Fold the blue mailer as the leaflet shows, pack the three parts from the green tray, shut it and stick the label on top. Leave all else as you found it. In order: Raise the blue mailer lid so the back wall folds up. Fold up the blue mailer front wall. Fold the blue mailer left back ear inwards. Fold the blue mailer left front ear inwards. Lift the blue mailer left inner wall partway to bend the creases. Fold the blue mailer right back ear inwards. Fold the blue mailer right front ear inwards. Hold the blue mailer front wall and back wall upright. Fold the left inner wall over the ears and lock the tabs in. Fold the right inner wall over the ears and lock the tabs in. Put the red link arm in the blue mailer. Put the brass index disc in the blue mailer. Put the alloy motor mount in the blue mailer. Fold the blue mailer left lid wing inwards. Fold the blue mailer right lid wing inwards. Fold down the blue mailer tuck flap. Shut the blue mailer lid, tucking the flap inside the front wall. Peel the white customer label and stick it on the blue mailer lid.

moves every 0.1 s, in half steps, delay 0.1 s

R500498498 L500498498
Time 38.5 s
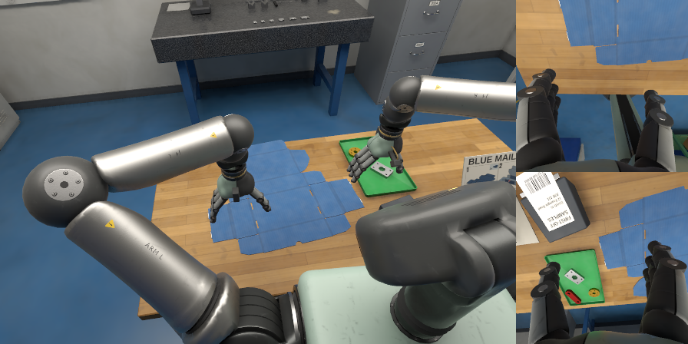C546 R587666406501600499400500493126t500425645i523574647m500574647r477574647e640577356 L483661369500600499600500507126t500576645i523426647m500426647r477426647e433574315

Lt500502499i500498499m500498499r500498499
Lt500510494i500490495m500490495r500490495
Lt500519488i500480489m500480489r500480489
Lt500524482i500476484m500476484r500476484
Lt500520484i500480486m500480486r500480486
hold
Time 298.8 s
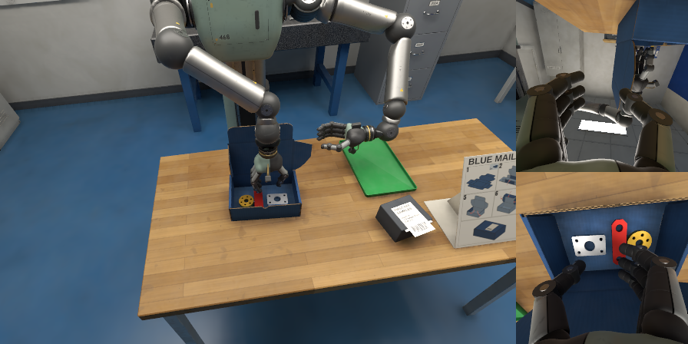C546 R503691420500600500400500495049t500466645i523533647m500533647r477533647e444578441 L555676459401509495505500400051t500536645i523466647m500466647r477466647e623602520

R500514504
R496532502 L496498502
R494550501 L484498498
R496560502 L470498495
R496554504500498498500 L457498493500498500500
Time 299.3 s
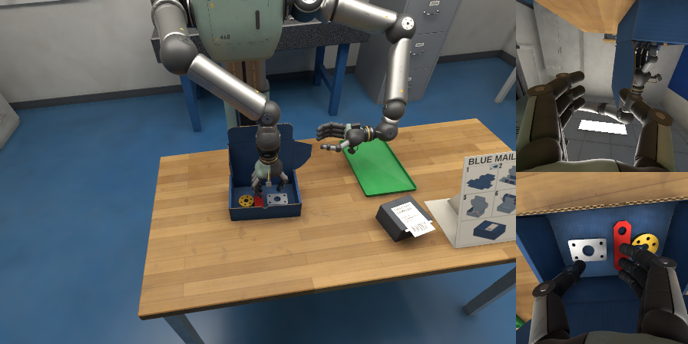C546 R503700420499600500400499495049t500466645i523533647m500533647r477533647e445583441 L554676459401509495505500400051t500536645i523466647m500466647r477466647e623603520

R498540502e506540505 L446498494
R496530502498500500500e504538504 L442498495
R496524504e504532504 L447498492e494510483
R498516502 L468498476
R498516502 L489498456
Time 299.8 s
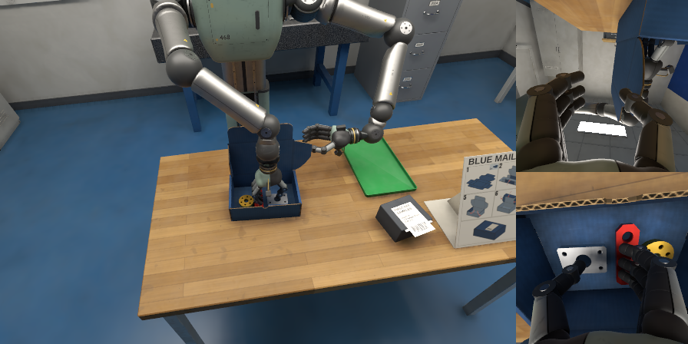C546 R502709420499600500400499494049t500466645i523533646m500532646r477532646e447593442 L540676456401509494506500400051t500536645i523466647m500466647r477466647e622606518

L500500450
Rr500501501 L500500448
R500514502m500502501 L490498447
L477496453
Rr500501501 L466496464t500503501
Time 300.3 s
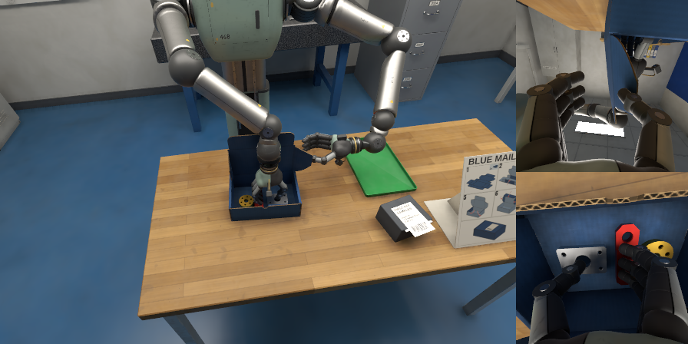C546 R503709420498600500400498494049t500466645i523533646m500532646r477533646e448593443 L539676443401509494506500400049t500533644i523466647m500466647r477466647e618610509

R498514502i500500501 L457498473t500501501i500502500m500501500r500502500
L452498480
Rm500502502r500501502 L451498488t500500501m500502500
L451498492t500498501i500505500m500505500r500504500
L456498497t500495499i500503499m500503499r500503499
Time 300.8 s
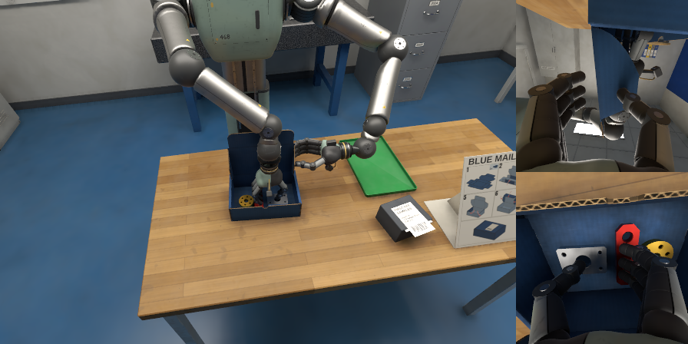C546 R503709420498600500400498495049t500466645i523533646m500533646r477533646e448593443 L528676437401509494506500400047t500532645i523467647m500468647r477468647e615614504

Ri500500501 L464498502t500485496i500508498m500507498r500508498
Rr500502502 L473498505t500482495i500509498m500509498r500510498
L477500507t500484496i500508499m500508499
Rm500503501 L477500507t500493499i500505500m500504500r500505500
L479498508t500493499i500508499m500507500r500507499
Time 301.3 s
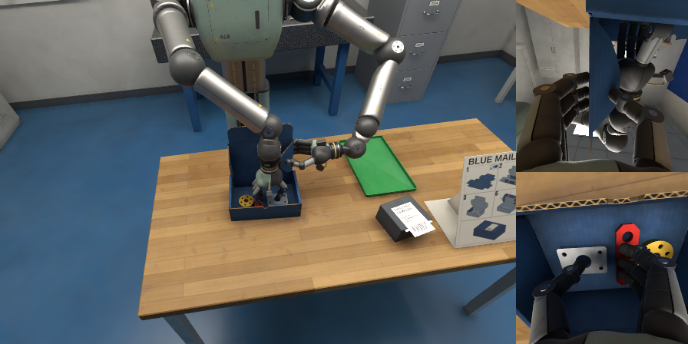C546 R503709420498600500400498495049t500466645i523533647m500533647r477533647e448593443 L520676437401509494506500400023t500518642i523477645m500477645r477477645e613616503

L481498510t500493499i500508499m500508499r500508499
Rr500502501 L483500512t500493499i500508499r500508499
L483500510t500493498i500507499m500506499r500507499
L489500507t500492498i500506499m500505499r500506499
Lt500492498i500506499m500505499r500506499
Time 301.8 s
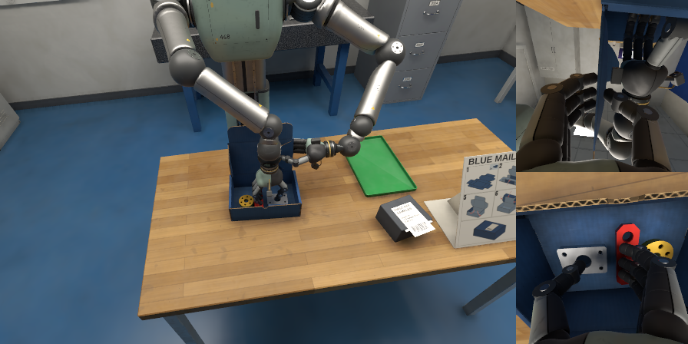C546 R503709420498600500400498495049t500466645i523533647m500533647r477533647e448593443 L516676440401509494506500400007t500510640i523486644m500485644r477486644e613617504

Lt500492498i500506499m500505499r500506499
Lt500491497i500507498m500506499r500507498
L496498500t500490497i500507498m500507499r500508498
Lt500489495i500508497m500508498r500509497
Ri500499500 Lt500488495i500509497m500509497r500510497
Lt500486494i500510497m500510497r500511497
Lt500486493m500510496r500511496
Lt500485492i500511496m500510496
R496512502 Lt500483492m500511496r500512496
R498500502m500503500
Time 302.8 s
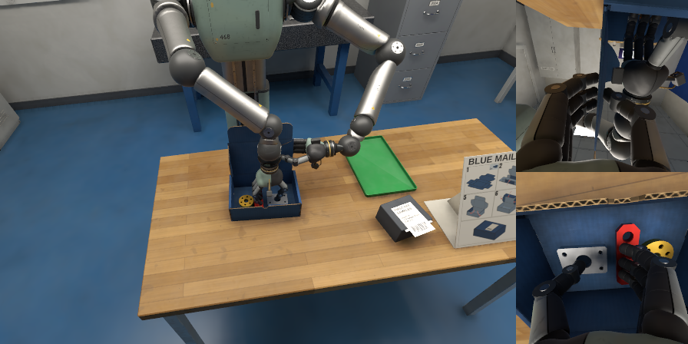C546 R503709420498600500400498495050t500466645i523534647m500533647r477533647e448593443 L517676440401509494506500400003t500509642i523488645m500488645r477488645e613617504

R496484502 Lt500482491i500512495m500512495r500512495
R490462501500504496500m500502500
R484444502500512498500m500499500r500499499 Lt500480489i500514494m500514494r500514494
R477424503500518498500m500498500r500498499
R473408503500522498500t500498500i500502500m500499500r500500499
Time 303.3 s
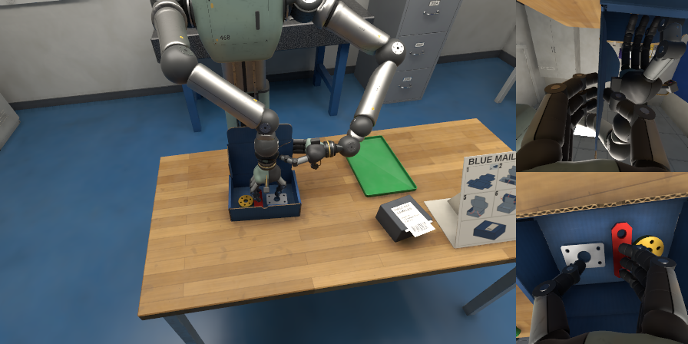C546 R501702420499600500400499499052t500466645i523533647m500535647r477535648e443588441 L516676440401509494506500400003t500509642i523488645m500488645r477488646e613617504

R472402501500522500500t500496500i500504500m500502500r500503500
R470402499500522500500t500496500
R472400501500524500500i500503500
R474402501500528500500
R479402504500540500500e475436507
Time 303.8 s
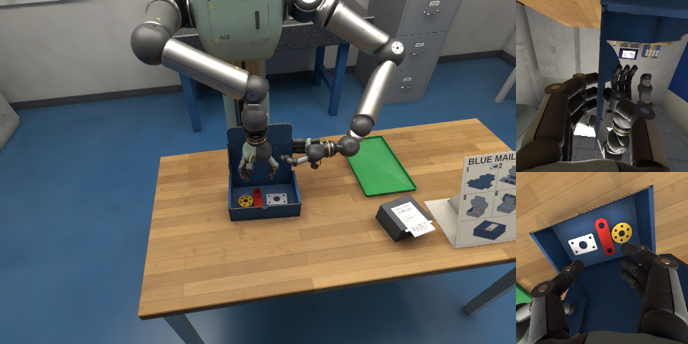C546 R495678419500600499402500518055t500463645i523536647m500536647r477536647e429572438 L516676440401509494506500400003t500509642i523488645m500488645r477488646e613617504

R487400507498554500500e486422515
R495398507496568500500e494418519
R499400510496576498500e497416526 Lt500481490i500514495m500515493r500513494
R501398512494582495500e497422528
R498402516494580495500e496428532
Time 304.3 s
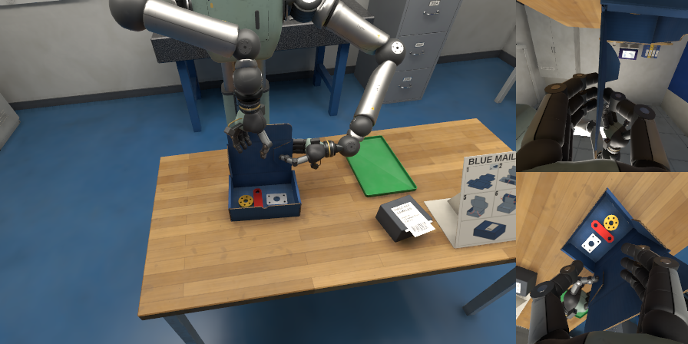C546 R492648420500600496427503568057t500462645i523537647m500536647r477536647e424551443 L516676440401509494506500400003t500509642i523488645m500488645r477488646e613617504

R498412534495574493500e494428536
R497432560493564493500e490442531
R492464584493544495500e491452529
R491492598494528497500e496466522
R490506604494518497500e503484510
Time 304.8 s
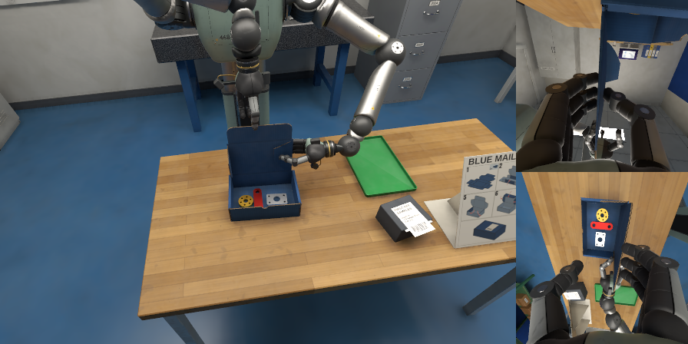C546 R492628430501599489478511597057t500462645i523537647m500536647r477536647e421533452 L516676440401509494506500400003t500509642i523488646m500488645r477489646e613617504

R490516602494514497500e512496503
R493542578496512498500
R494568552498508498500
R495570524500504500500
R497558508
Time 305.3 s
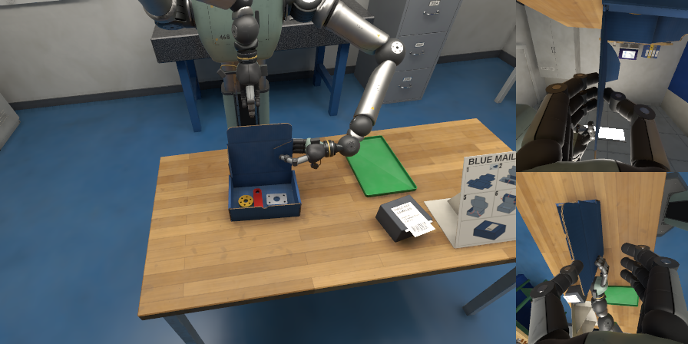C546 R490637455501598482494518598057t500462645i523537647m500536647r477536647e425533452 L516676440401509494506500400003t500509642i523488646m500488645r477488646e613617504

R498530502
R496508502
hold
R498498502
Lt500481491m500516492r500513495
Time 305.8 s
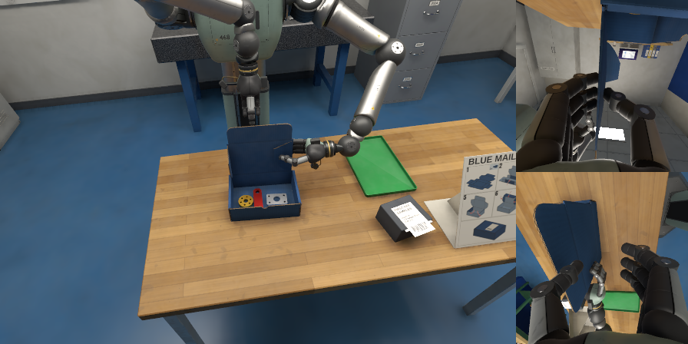C546 R490645455501598483494517598057t500462645i523537647m500536647r477536647e428538449 L516676440401509494506500400003t500509642i523488646m500488645r477489646e613617504

hold
hold
R496500502
hold
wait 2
R498498486
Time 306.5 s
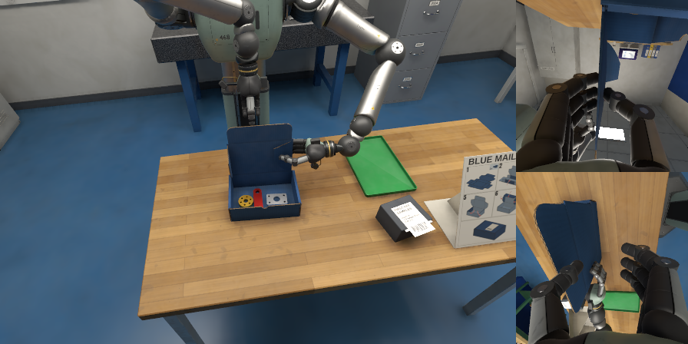C546 R490645455501599483494517598057t500462645i523537647m500536647r477536647e428539449 L516676440401509494506500400003t500509643i523488646m500488645r477489646e613617504

R500498468498500500500
R499502458494500499500
R499508456488500499500e506500501
R501510456484500498500
R503512458482500498500 Li500515493r500510495
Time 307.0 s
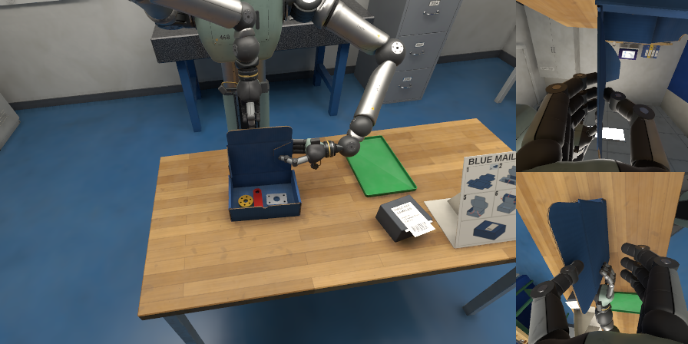C546 R490646446501598479494521598056t500463645i523537647m500536647r477536647e427539448 L516676439401509494506500400003t500509643i523488646m500489645r477490646e613617504

R500518462482500498500t500496501
R500526464480500500500 Lt500480489i500517492r500506497
R498532466480500500500t500494501
R498538468480500498500t500493501 Li500520491r500503499
R497544475480502498500t500492501
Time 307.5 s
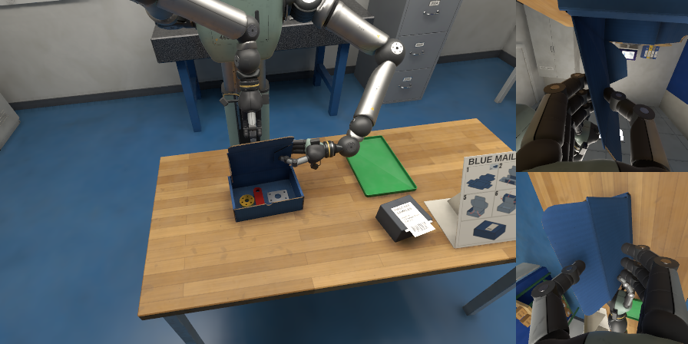C546 R491651435502592462494538592054t500465644i523537647m500536647r477536647e432542448 L516677439401509493507501400003t500510644i523484647m500489645r477494644e613617504

R496546485480502500500t500492501
R496544496480502500500
R496542502482500498500t500494501i500501500m500501500r500501500
R495540507484500498500e554532504 Li500521490r500502499
R494538513484502500500t500497500m500502500r500502500
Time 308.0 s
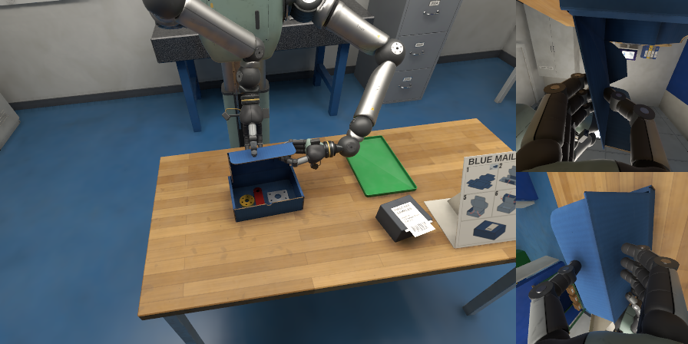C546 R491662431503583444495556583061t500458645i523537647m500536647r477536647e444550446 L516677440401509494507502400003t500510644i523484647m500489645r477494644e613617504

R494536515484502500500t500499500i500501500m500501500r500501500
R496534516484500498500t500499500i500499500m500499500r500499500
R495524511t500507500i500497500m500496500r500496500
R495512506t500509500
Rr500497500
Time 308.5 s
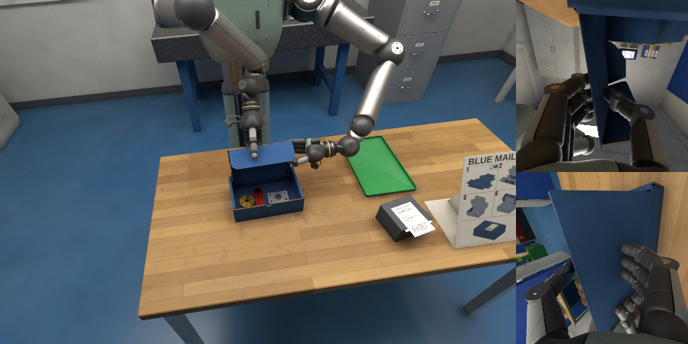C546 R491669434504574433495567574068t500451645i523537647m500537647r477538647e460558449 L517676440401508494506501400003t500510643i523486647m500489645r477492645e613617504

hold
Rr500497500
hold
hold
Rr500496500 L500496500
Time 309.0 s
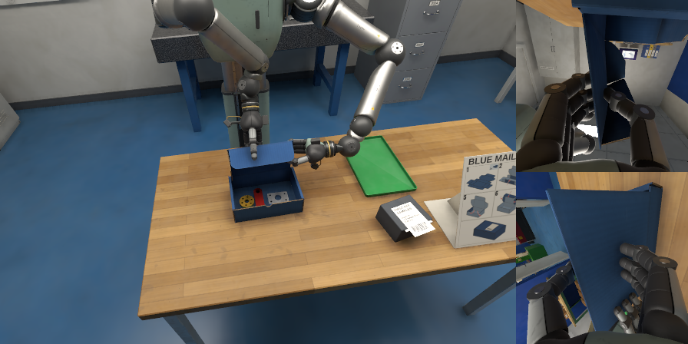C546 R491669434504574433496567574062t500455645i523535647m500534647r477537647e459558449 L516676440401508494506501400003t500510643i523486647m500489645r477492645e613617504

L506496497t500486494i500514494m500512494r500502500
L509498495t500495498i500505498m500504498r500501500
Rr500497500 L511498495t500501500i500499500m500499500r500500499
L514498498r500500499
Rt500507499i500499499m500499499 L520498498t500499499m500501500r500501499
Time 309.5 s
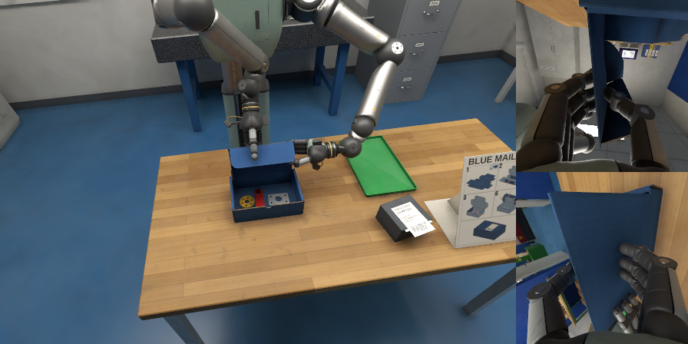C546 R491670433504574433496567574061t500455645i523535647m500534647r477535647e459558449 L518676439401508494506500400005t500511644i523485647m500488645r477491645e613617503

Rt500509499i500497499m500497499r500496499 L522500499m500501500r500501500
Rt500508500 L522500499t500500499i500500499m500500499r500500499
Rt500506500i500499500m500499500r500497500 L522500499t500505499i500496499m500497499r500496499
Rt500504500i500501500r500499500 L522500499t500503500i500499499m500499499r500498500
Rt500503500m500501500 L526500501t500507500i500497499m500496499r500495500
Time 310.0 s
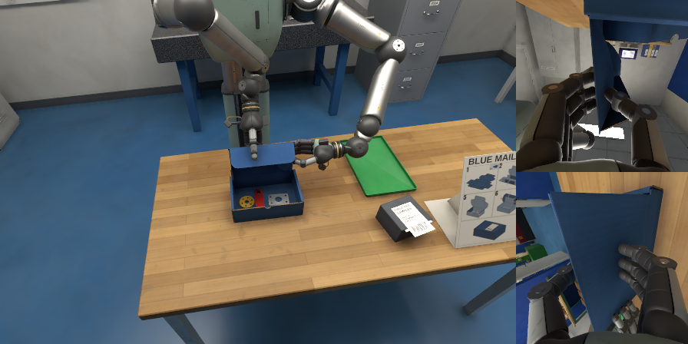C546 R491670433504574433495567574058t500457645i523532646m500533646r477534646e459558449 L524676438401508494506500400011t500514644i523482647m500485646r477488645e614615504

Rt500502500 L532498504t500506501i500498500m500496500r500495501
Rt500502500r500500501 L542498505t500508501i500494500m500491501r500491501
Rt500502500i500501500m500501500 L547498507t500504501i500497500m500495501r500495501
Rt500502500 L549500508t500506501i500495500m500494501r500494501
Rr500500499 L549500508t500508500i500494500m500494500r500493500
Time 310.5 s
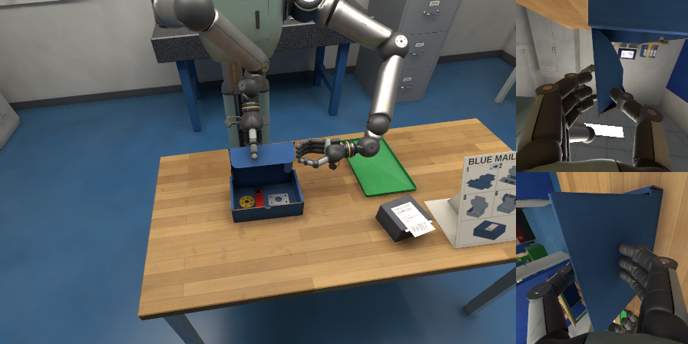C546 R491670433504574433495567574060t500456645i523533646m500534646r477535647e459558449 L534676438401509494506500400027t500522645i523476646m500477646r477479646e616612506

Rt500504500 L555498510t500511500i500491500m500491500r500490500
Rt500506500m500499500r500499499 L555498512t500510500i500492500m500492500r500491500
Rt500507500i500499500m500498500r500497500 L533498510i500496500
Rt500508500i500498500 Lm500498500
hold
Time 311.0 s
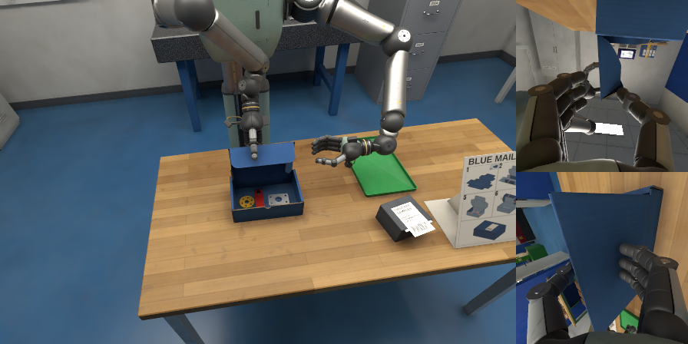C546 R491670433504574433495567574060t500455645i523534646m500533646r477535646e459558449 L548676440401509494506500400048t500533645i523467646m500467646r477469646e618609508

Rt500507500r500498500
Rt500506500i500500501
Rt500505500i500501500m500501500r500499500
Rt500504500 L496498502
Rt500503500i500501500
Ri500501500 L496498502
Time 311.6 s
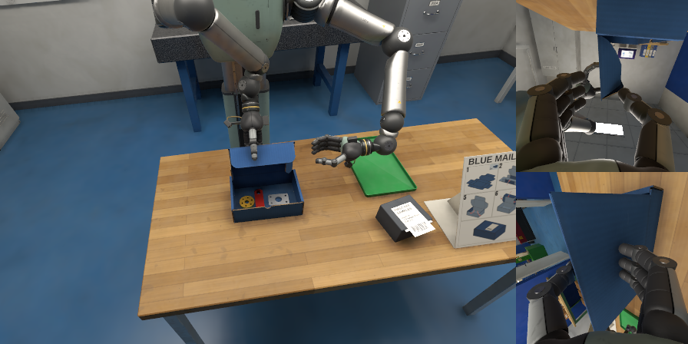C546 R491670433504574433495567574060t500455645i523533646m500534646r477534647e459558449 L548676440401509494506500400049t500534645i523467646m500467646r477468646e618609508

Rt500504500
Rt500505500
Rt500506500m500499500
R496504496510502501500i500499500r500498500
R498506480524502505500
R500510468538500504500
R500514462544500505500
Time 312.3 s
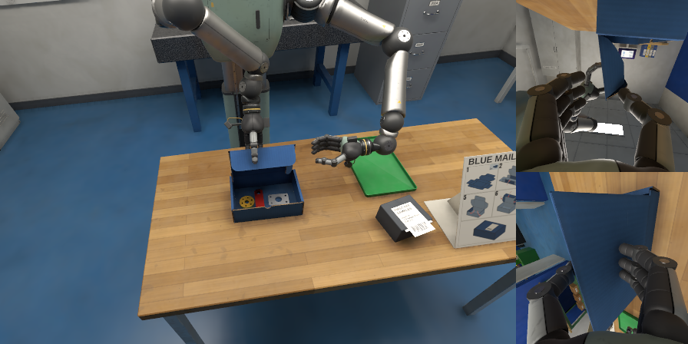C546 R491670431502579439495561579060t500455645i523533646m500533646r477535647e453557447 L548676441401509494506500400049t500534645i523467646m500467646r477468646e618609508

R503518460546500505500t500505500
R502520462546500505500i500501500r500498500
R502522462548500503500t500504500
R502526464548500503500m500501500r500498500
R502530468546500505500t500503500
